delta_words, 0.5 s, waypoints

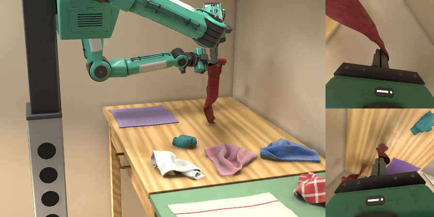R 219 411 2001, 8 100 4, -68 8 -73, 2. L 261 472 2237, 90 20 38, -8 -80 60, 2. Base. Camera 846, 0 30 95, 100 0 0

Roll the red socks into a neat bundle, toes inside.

R left 25 down 30 tipnear 1 ccw 7 tipleft 1 open 1 L left 1 down 1 tipaway 0 close 2 B500500500
